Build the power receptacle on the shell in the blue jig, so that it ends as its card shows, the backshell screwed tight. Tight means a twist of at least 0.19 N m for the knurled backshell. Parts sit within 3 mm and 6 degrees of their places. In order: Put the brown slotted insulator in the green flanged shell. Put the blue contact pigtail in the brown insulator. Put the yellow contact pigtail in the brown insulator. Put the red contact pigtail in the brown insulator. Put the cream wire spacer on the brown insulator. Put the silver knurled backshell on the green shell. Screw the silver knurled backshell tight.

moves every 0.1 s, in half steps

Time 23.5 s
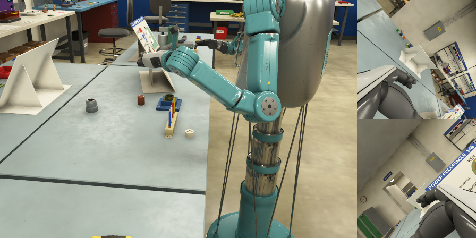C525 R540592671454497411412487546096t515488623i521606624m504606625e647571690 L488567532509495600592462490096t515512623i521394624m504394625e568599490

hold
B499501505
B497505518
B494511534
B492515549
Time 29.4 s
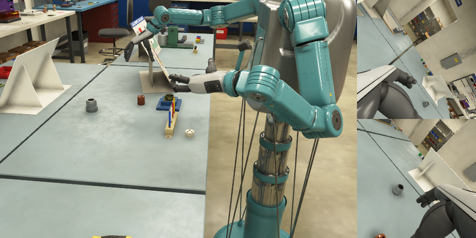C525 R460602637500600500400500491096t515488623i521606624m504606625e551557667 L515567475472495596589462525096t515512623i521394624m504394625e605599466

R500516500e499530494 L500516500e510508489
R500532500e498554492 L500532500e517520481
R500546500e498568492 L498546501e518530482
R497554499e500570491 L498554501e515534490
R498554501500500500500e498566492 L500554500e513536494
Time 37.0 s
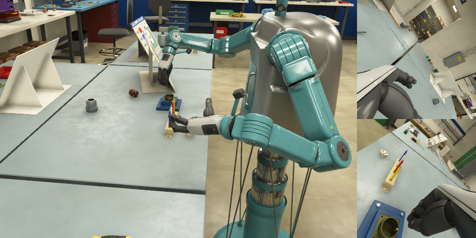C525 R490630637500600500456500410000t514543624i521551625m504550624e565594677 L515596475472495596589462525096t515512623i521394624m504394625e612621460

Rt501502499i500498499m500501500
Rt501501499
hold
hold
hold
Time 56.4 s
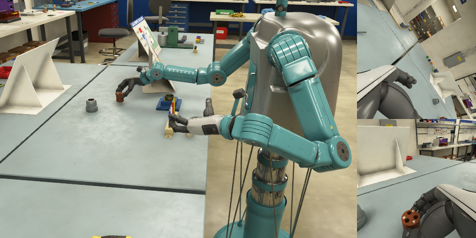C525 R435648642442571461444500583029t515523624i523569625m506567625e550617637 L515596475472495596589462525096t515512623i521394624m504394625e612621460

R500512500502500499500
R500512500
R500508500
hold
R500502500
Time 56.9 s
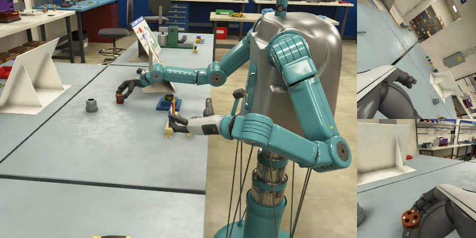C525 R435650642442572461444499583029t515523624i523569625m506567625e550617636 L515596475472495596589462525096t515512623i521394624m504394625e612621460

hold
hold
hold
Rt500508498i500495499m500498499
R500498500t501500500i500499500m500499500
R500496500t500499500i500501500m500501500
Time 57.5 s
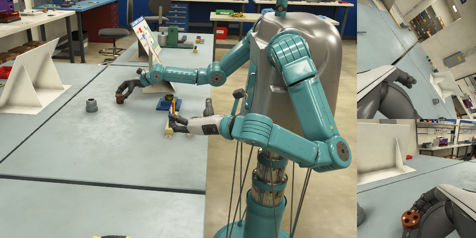C525 R435650642442572461444499583031t515522624i524569626m506568625e550617636 L515596475472495596589462525096t515512623i521394624m504394625e612621460

R500494500t500499500i500502500m500502500
R500488500t500499500i500503500m500503500
R503476501t500498500i500503500m500503500
R506452504t500492500i500508500m500509500
R512436507i500508500m500509500
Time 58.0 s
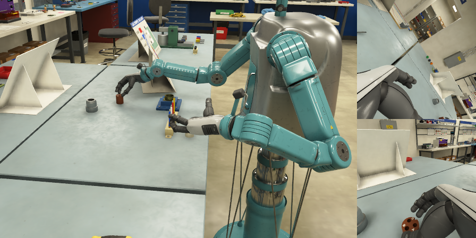C525 R436643642442571461444499583043t515517624i524576626m506575625e550617637 L515596475472495596589462525096t515512623i521394624m504394625e612621460

R526434516
R539446526
R537462522m500502500
R526476516
hold
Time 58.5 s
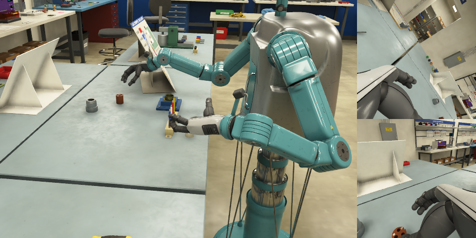C525 R443632647442572462444499583052t515513624i524580626m506580625e555619643 L515596475472495596589462525096t515512623i521394624m504394625e612621460

R504498503
hold
R500500500
hold
B503503500
B512511500
B521519499
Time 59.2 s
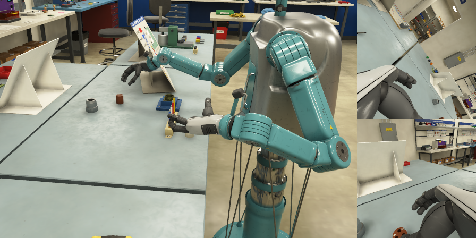C525 R442631646442571461444499583052t515513624i524580626m506581625e554619641 L513596474472495596589462525096t515512623i521394624m504394625e610621458

B524522499
B519517499
hold
hold
hold
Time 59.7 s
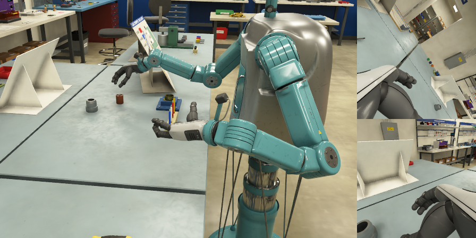C525 R433632640442572462445499583052t515513624i524580626m506581625e546619635 L504596468472495596589462524096t515512623i521394624m504394625e601621452

hold
hold
hold
hold
R500500500502498499500t500503500i500498500m500497500
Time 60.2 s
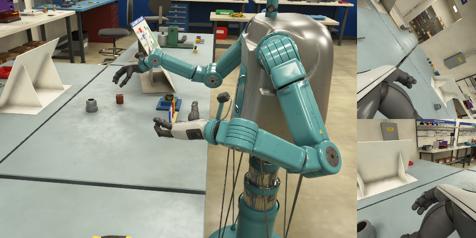C525 R434632640442572462444499583052t515513624i524580626m506581625e546619635 L505596468472495596589462524096t515512623i521394624m504394625e602621452

R498502501505494496500t500505500m500499500
R498502501510488493500t500502500i500498500m500499500
R498502501514484489500t500503500i500498500m500499500
R498504501520480486500t499500500i500499500
R498504501522478485500t499500500
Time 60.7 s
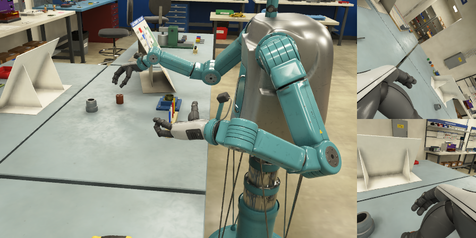C525 R433633640452580463435496576046t515517624i524577626m506578625e544615639 L505596468472495596589462524096t515512623i521394624m504394625e602621452

R498504501522478485500t500499500
R498504501521478483500
R496504500521476483500
R496504500522476485500
R497506499522476485500
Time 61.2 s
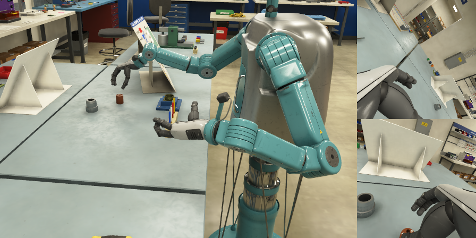C525 R433634641470591472420492560046t515516624i524577626m506578625e539609642 L505596468472495596589462524096t515512623i521394624m504394625e602621452

R499506498521478483500
R497506499521478483500
R497506499522476485500
R497506499522476485500
R497506499521478483500
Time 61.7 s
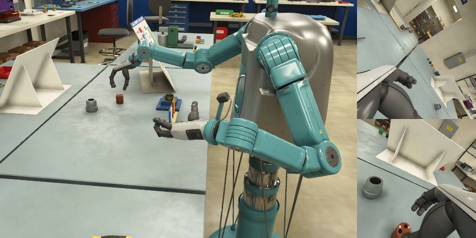C525 R434636641488598487409495540046t515516624i524577626m506578625e533603642 L505596468472495596589462524096t515512623i521394624m504394625e602621452

R497506499519480484500
R497504499518482487500
R499502498514486491500
R499502498508492494500
R500502500504496498500
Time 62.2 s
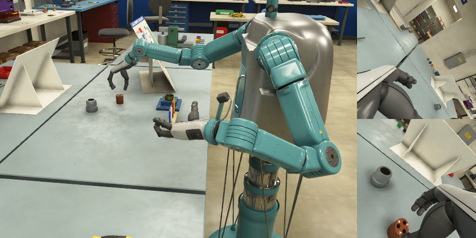C525 R434638641500600500404500526046t515516624i524577626m506578625e529598641 L505596468472495596589462524096t515512623i521394624m504394625e602621452

hold
hold
R500500500
hold
R500506500
R499516498
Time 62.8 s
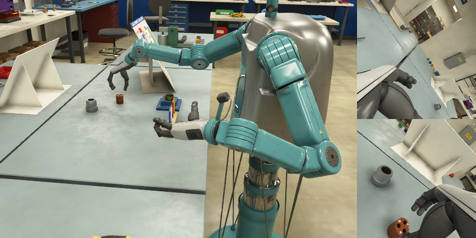C525 R434639641500600500403500526046t515516624i524577626m506578625e529598641 L505596468472495596589462524096t515512623i521394624m504394625e602621452

R499528498
R499538498
R500540500
R500532500
R500520500
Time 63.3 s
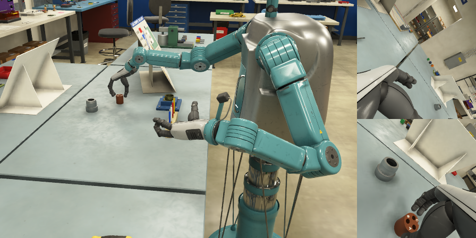C525 R433647641500600500403500526046t515516624i524577626m506578625e530600639 L505596468472495596589462524096t515512623i521394624m504394625e602621452

R499510498
hold
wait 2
Rt500505500i500494500m500496501
hold
Rt500505500i500494500m500495500
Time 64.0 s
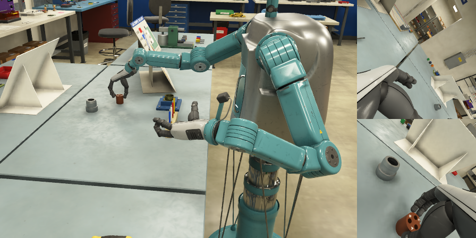C525 R433648641500600500403500526040t515519624i524573626m506575626e530601638 L505596468472495596589462524096t515512623i521394624m504394625e602621452

Rt500504500i500494500m500494500
Rt500504500i500494500m500494500
Rt500504500i500494500m500495500
Rt500499500i500499500m500494500
Rt500502499i500497499m500499499
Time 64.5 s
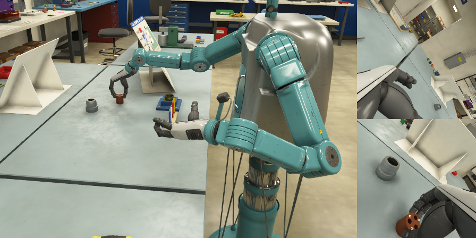C525 R433648641500600500403499526031t515521625i524567626m506568626e530601638 L505596468472495596589462524096t515512623i521394624m504394625e602621452

Rt501510498i499494498m500497498
Rt501518496i499492497m500495497
Rt501516497i499493498
Ri499492498
hold
Rm500494498
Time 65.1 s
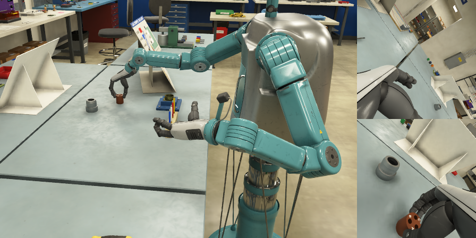C525 R433648641500600500403500526029t515523624i524566625m507568625e530601638 L505596468472495596589462524096t515512623i521394624m504394625e602621452

hold
R500498500t502516496
R500488500i498491498m499493498
R503472501
R509446500500494500500t502516496
R521428498500488500500t502517496i499490497
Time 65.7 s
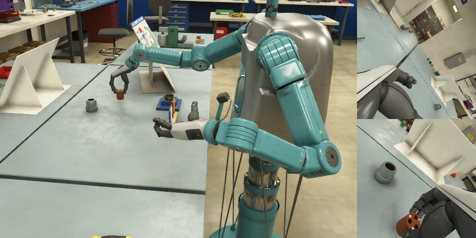C525 R435640641499600500403499523029t515523624i524567626m506568625e530600640 L504596468472495596589462524096t515512623i521394624m504394625e602621452

R538430497500478500500t502518496m500492498
R556448495499468498500t502519495i499489497m500492497
R563468496499462498500
R563482496499462498500e550506552
R563494496499462498500
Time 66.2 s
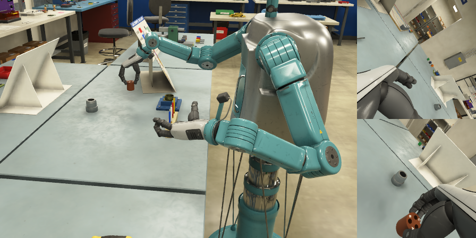C525 R449630640499600501400499494028t515523624i524566625m506567625e540602652 L505596468472495596589462524096t515512623i521394624m504394625e602621452

R564500495499462498500
R564502495499462498500
R563500496499464498500
R563500496497464499500
R563500496497462499500
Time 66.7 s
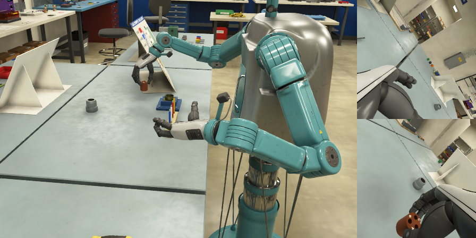C525 R465630639499600500407500462028t515523624i524566625m506567625e553603662 L505596468472495596589462524096t515512623i521394624m504394625e602621452

R563502496500462500500
R563500496500462500500
R564502495499462498500
R563500496499464498500
R563500496499464498500
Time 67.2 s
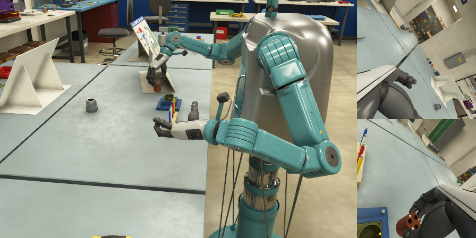C525 R482630638499600500425500434028t515523624i524566625m506567625e564601670 L505596468472495596589462524096t515512623i521394624m504394625e602621452

R563500496499464498500
R558502496499466498500
R549504496500470500500
R534510497500478500500
R520516499499488498500
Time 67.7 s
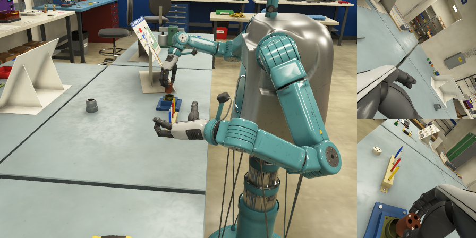C525 R494631637499600500444500417028t515523624i524566625m506567625e573598674 L505596468472495596589462524096t515512623i521394624m504394625e602621452

R507512501
hold
hold
hold
R501504497500502500500
R500506496499504498500t503519495i498489497m500493498
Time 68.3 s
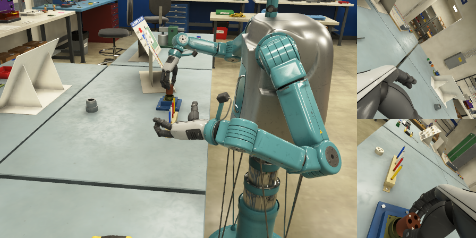C525 R495633637500600500444500417028t515523624i524566625m506567625e573599674 L505596468472495596589462524096t515512623i521394624m504394625e602621452

R500508496499506498500
R500508496499506498500
R501508497500504500500
R500510500
R500510500
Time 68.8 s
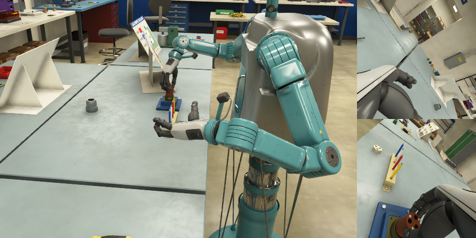C525 R495635636501600500441500419029t515523624i524566626m506568625e574600673 L505596468472495596589462524096t515512623i521394624m504394625e602621452

R500512500
R500516500
R500520500
R500522500
R500522500
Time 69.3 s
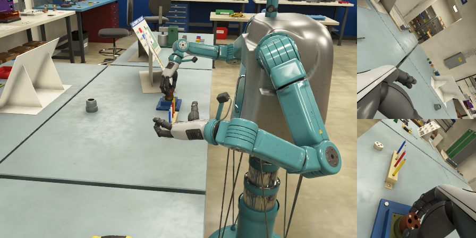C525 R495640636501600500442500419029t515523624i524566626m506568625e575601673 L505596468472495596589462524096t515512623i521394624m504394625e602621452

R500518500
R500512500
hold
hold
R500500500t502514497i498492498m500494498
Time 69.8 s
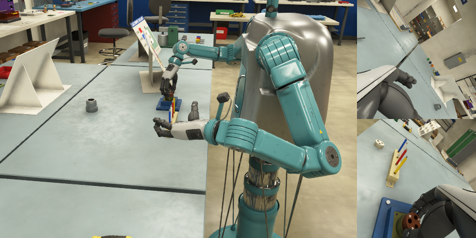C525 R495642636500600499441500419029t515523624i524566626m506567625e575602672 L505596468472495596589462524096t515512623i521394624m504394625e602621452

Rt501505499i499497499m500498499
R500498500t500499500i500501500m500501500
R500496500t500499500
R500488500t500499500i500502500m500502500
R500480500t500498500i500502500m500503500
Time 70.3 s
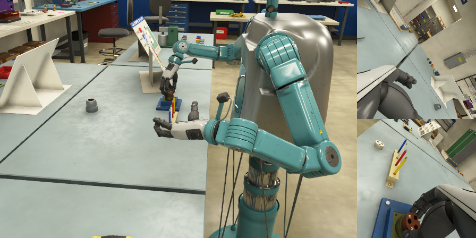C525 R495640636500600500442500419033t515521624i524569626m506570625e575602672 L505596468472495596589462524096t515512623i521394624m504394625e602621452

R500466500t500495500i500507500m500506500
R500456500t500494500i500509500m500507500
R500460500t500497500i500507500
R500474500
R500488500
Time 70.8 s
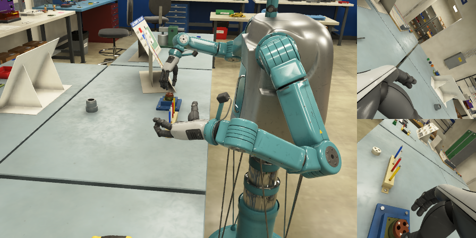C525 R495632636500600500441500419046t515516624i524577626m506577625e574598674 L505596468472495596589462524096t515512623i521394624m504394625e602621452

R500496500
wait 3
Rt500497501i499504501m500496498
Rt500488501i497513501m499480487
Rt500480500i494521500m499472472
Rt500477498i493519498m500473458
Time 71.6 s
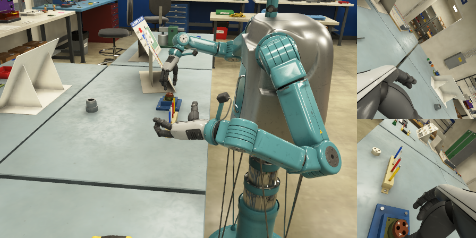C525 R495632636500600500441500419053t515506626i521591627m505557611e574598674 L505596468472495596589462524096t515512623i521394624m504394625e602621452

Rt500482498i494515497m501486464
hold
Rm501499492
Rm500500497
hold
hold
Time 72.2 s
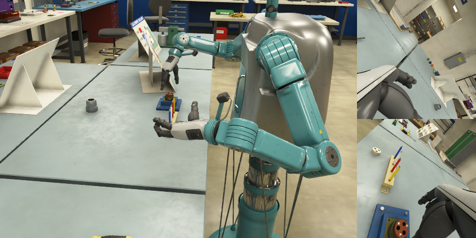C525 R495632636500600500441500419072t515488623i515605624m506544574e574598674 L505596468472495596589462524096t515512623i521394624m504394625e602621452

hold
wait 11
R499488498t500508502i500492502
R500476491t500514502i500486502
R502466468500496504500t500516501i500484501
R505464442503492510500t500511500i500489500
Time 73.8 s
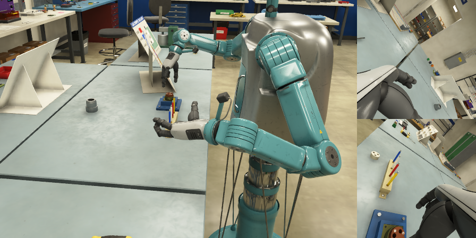C525 R495626632498600500443499418049t515502625i515590626m506544574e573598674 L505596468472495596589462524096t515512623i521394624m504394625e602621452

R505476415503490514500t500509500i500490500
R504492398503488514500t500511500i500488500
R505500391503486516500t500512500i500489500
R507500390502484517500t500510500i500489500
R507500390502486517500t500509500i500488500
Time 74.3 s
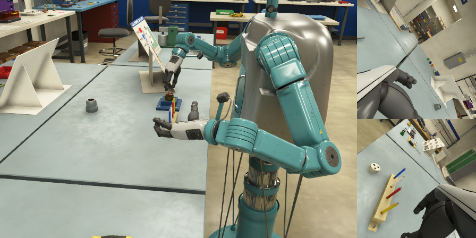C525 R496624605484599502454494412026t515517625i515574626m506544574e566604668 L505596468472495596589462524096t515512623i521394624m504394625e602621452

R507500390502486517500t500509500i500488500e460544446
R506500388502486519500t500510500i500494500
R506500388502486519500t500501499i500496499
R507500390503486516500t500507498i501491498m500500499
R506500393503486516500t500504500i500499500m500500501
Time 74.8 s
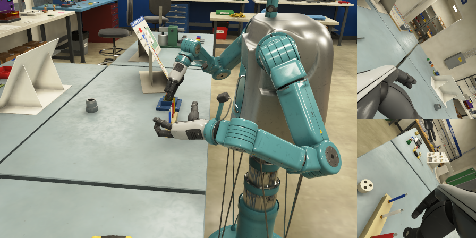C525 R497624577469595502466491406010t515527624i516561625m506544574e555614652 L505596468472495596589462524096t515512623i521394624m504394625e602621452

R505500400503486516500t500506499i500496499m500500499
R506502412503488514500t501511497i501491497m500500497
R504506440500492509500t500499500i500501500m500500501
R502512468498494505500t499498501i499506501m500500501
R500510487t499495502m500500502
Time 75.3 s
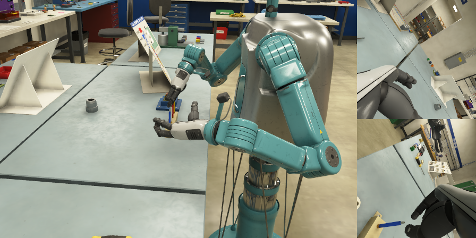C525 R498626560460592500475489404007t515531624i516562625m506544574e549619639 L505596468472495596589462524096t515512623i521394624m504394625e602621452

R501504497
hold
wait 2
R500508500
R500518500
R500528500
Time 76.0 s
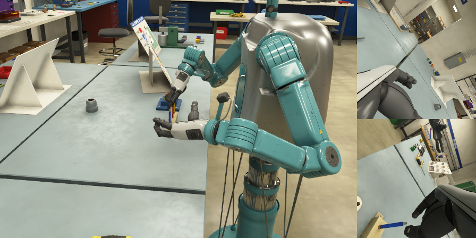C525 R498628560460592500475489404009t515530624i515564625m506544574e550619639 L505596468472495596589462524096t515512623i521394624m504394625e602621452

R500532500
R500530500
R500522500
R500512500
hold
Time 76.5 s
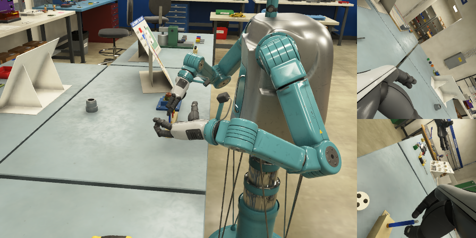C525 R498634560460592500475489404009t515530624i515564625m506544574e553621640 L505596468472495596589462524096t515512623i521394624m504394625e602621452

hold
hold
Rt500506500i500497500
hold
hold
Rt500505500i500497500
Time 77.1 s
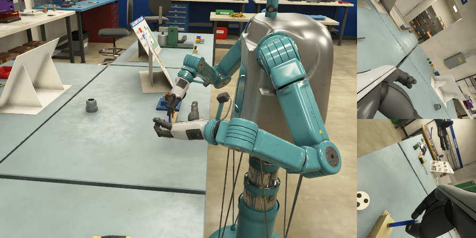C525 R498634560460592500475489404002t515535624i516561625m506544574e553621640 L505596468472495596589462524096t515512623i521394624m504394625e602621452

Rt500504500i500497501
Rt500504500i500497501
Rt500504500i501495500
Rt500501500
Rt501504498i501494498m500500499
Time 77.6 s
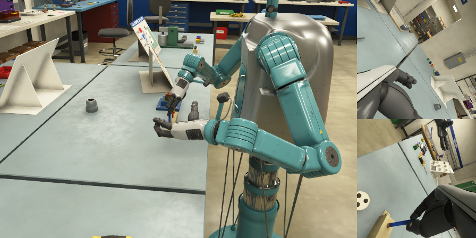C525 R498634560460592500475489404000t515538625i516558626m506544574e553621640 L505596468472495596589462524096t515512623i521394624m504394625e602621452

Rt501507497i501493497m500500497
hold
Rt501508498i501494498m500500497
Rm500500497
Rm500500497
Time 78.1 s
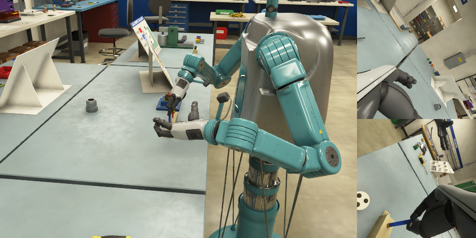C525 R498634560460592500475489404000t515539624i516557626m506544569e553621640 L505596468472495596589462524096t515512623i521394624m504394625e602621452

hold
R499498498i501492498m500500497
R499486498
R500472500
R500458500i501493498m500500497
R500444500e469488486
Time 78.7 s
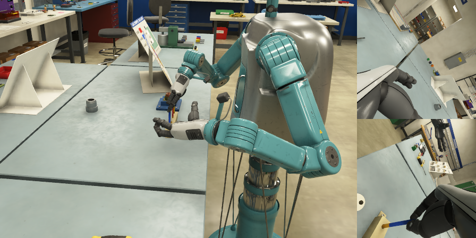C525 R498629560460592500475489404000t515539624i516557626m506544566e550620640 L505596468472495596589462524096t515512623i521394624m504394625e602621452

R501424506502502499500
R500408518
R498410546500504500500
R496428573500508500500
R496456597500510500500
